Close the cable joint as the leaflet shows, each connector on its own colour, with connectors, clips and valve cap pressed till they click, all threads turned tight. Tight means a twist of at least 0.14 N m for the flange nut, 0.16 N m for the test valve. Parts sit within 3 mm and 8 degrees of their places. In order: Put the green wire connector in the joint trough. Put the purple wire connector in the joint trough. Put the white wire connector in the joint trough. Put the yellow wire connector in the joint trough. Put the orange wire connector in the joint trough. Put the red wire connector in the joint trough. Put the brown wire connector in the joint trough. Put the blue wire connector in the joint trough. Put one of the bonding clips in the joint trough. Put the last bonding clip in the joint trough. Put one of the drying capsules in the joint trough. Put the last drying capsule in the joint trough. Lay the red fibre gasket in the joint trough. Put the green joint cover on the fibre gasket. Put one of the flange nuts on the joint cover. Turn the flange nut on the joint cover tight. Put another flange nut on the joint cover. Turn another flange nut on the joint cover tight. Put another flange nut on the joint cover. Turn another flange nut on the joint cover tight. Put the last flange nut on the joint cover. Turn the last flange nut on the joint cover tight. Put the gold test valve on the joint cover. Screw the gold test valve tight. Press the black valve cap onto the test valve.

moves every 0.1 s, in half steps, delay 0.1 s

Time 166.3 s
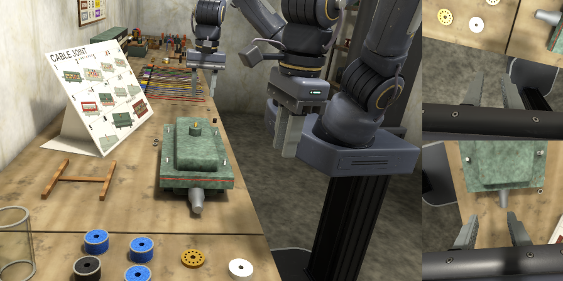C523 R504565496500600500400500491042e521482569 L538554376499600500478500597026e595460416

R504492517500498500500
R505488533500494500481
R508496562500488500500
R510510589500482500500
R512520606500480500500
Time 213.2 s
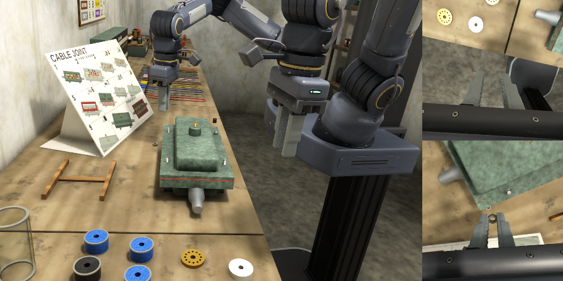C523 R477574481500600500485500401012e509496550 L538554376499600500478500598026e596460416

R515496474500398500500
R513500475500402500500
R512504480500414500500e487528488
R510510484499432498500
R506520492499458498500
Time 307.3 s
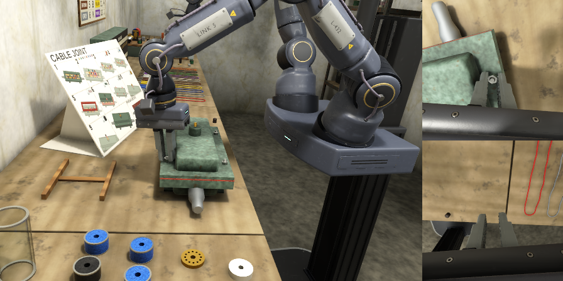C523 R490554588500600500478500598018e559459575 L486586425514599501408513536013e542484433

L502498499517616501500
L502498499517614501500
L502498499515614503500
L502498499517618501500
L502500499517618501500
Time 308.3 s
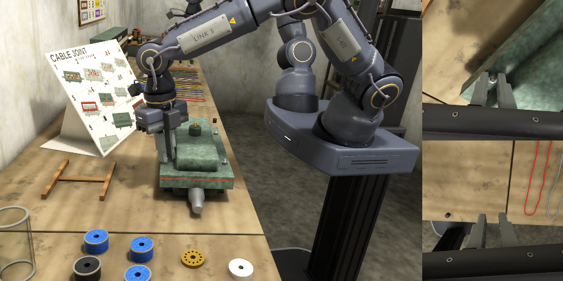C523 R490554587500600500478500598018e559459575 L486586425514599501579488561013e545489417

L503498500517616501500e504522468
L503498500517616501500
L503500500517614501500
L503500500517616501500
L503500500517616501500
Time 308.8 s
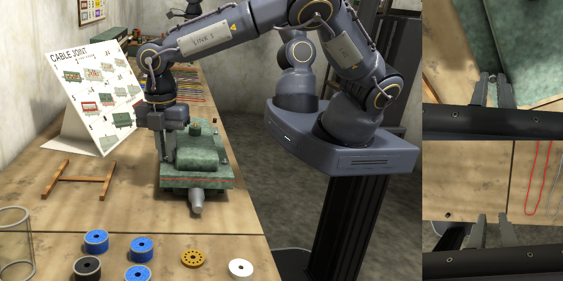C523 R490553587500600500478500598018e559459575 L485586425513599501591488460013e546493409

L503500500517616501500
L503500500516616500500
L503500500516618500500
L503500500516608500505
L500500500511570501500
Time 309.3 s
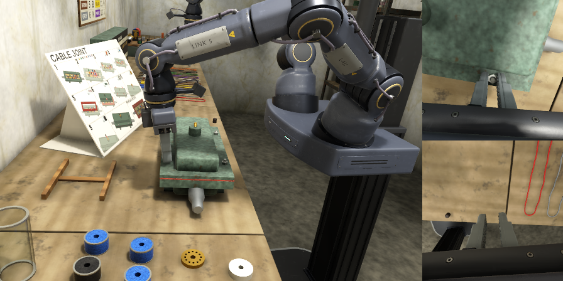C523 R490554587500600500478500598018e559459575 L485586425514599501511499401012e547498404

hold
hold
L500500500501500502500
hold
L503498500500500500500
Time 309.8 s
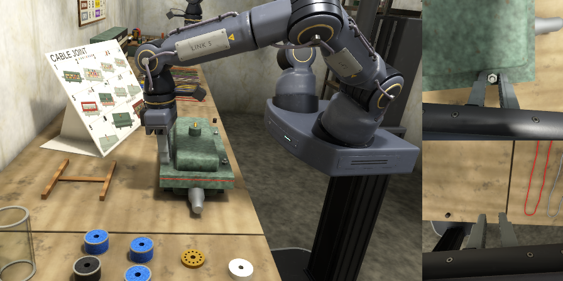C523 R490554587500600500478500598018e559459575 L485587425514599501489503401018e547500403

hold
hold
L499490498497476500500
L496482498493450501500
L499484498489422499500
L503490500486398499500e497486515
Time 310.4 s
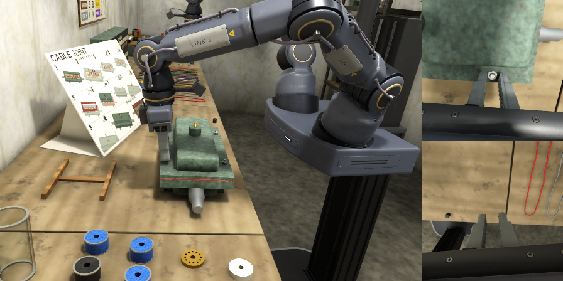C523 R490553587500600500478500598018e559459575 L484584425514599501513499401018e547498404

L503494500483386499500e497486515
L503498500483384499500
L503498500483384499500
L503498500483384499500
L503498500484382500500
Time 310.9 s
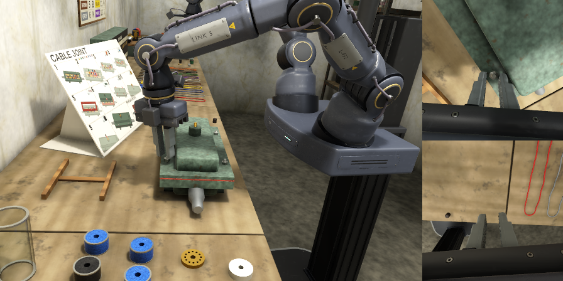C523 R490553587500600500478500598018e559459575 L485584425514599501591487460018e546494408

L502498499484384500500
L502498499483384499500
L501498502483384499500
L501498502483384499500
L503498500485386497500
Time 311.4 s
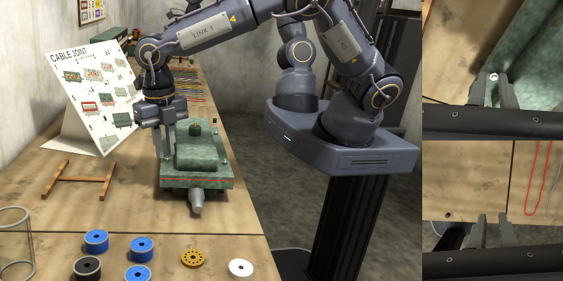C523 R490554587500600500478500598018e559459575 L485584425514599501579488561018e545489415

L502498499484384500500
L503500497483384499500
L503500500483386499500
L503500500483384499500
L503498500484384500500
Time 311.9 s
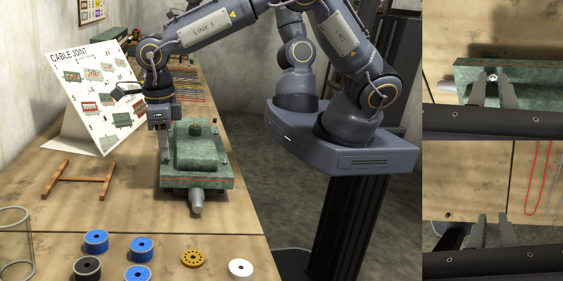C523 R490553587500600500478500598018e559459575 L485584425514599501486501599018e544486423

L503498500484386500500
L503498500483386499500
L503498500483382499500
L502498499484382500500
L502500499484384500500e492500525
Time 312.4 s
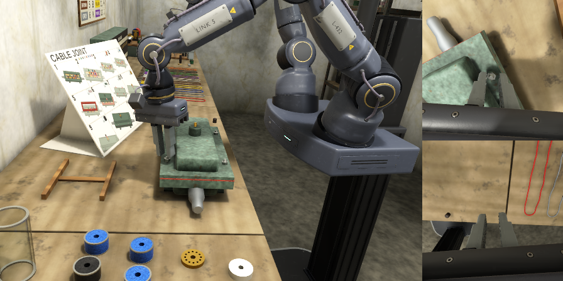C523 R490554587500600500478500598018e559459575 L485584425514599501408513536018e543483432

L503500500485386497500
L503500500485386497500
L502498499483386499500
L502498499482384500500
L501500502484386500500
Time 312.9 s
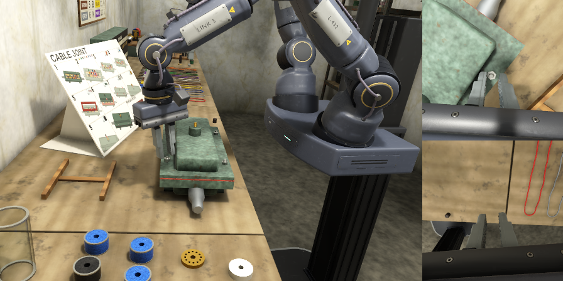C523 R490554588500600500478500598018e559459575 L485584425514599501423512437018e541483440

L500502503484388500500
L502504499489416499500
L503506497492448499500
L506510498497476500500
L506512500
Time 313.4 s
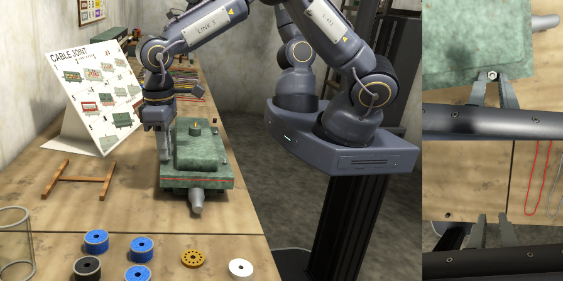C523 R490554588500600500478500598018e559459575 L484585425514599501488503401018e539485448

L506508498500500500500
L507500499500500500492
hold
hold
hold
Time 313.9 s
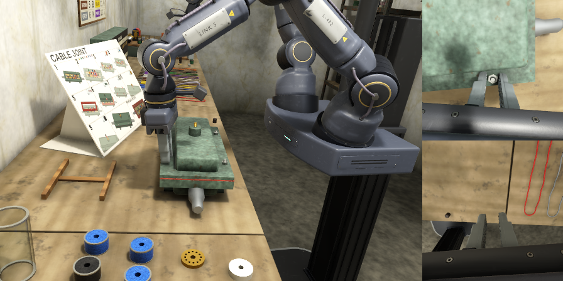C523 R490554588500600500478500598018e559459575 L485586425514599501489503401013e539485448

hold
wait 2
L503500500506546500500
L503500500513592502500
L503500500517612501500
L503500500517616501500
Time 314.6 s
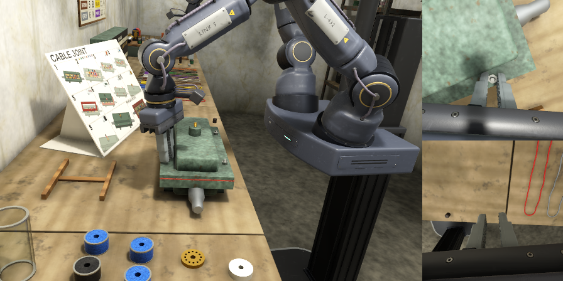C523 R490554588500600500478500598018e559459575 L485586425513599501450508414013e539484445

L503500500517616501500
L503500500518616500500
L503500500518614500500
L502500499517612501500
L502500499517616501500
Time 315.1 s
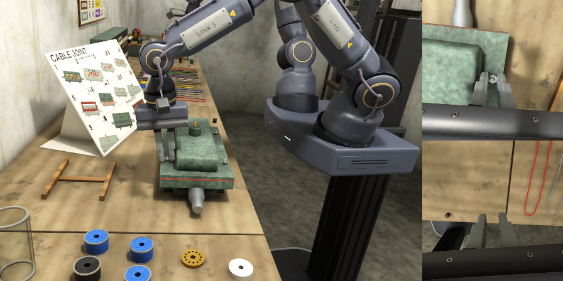C523 R490554587500600500478500598018e559459575 L485586425514599501401514501013e541484436

L502500499517616501500
L502500499517616501500
L502500499517614501500
L502500499517614501500
L502500499517614501500
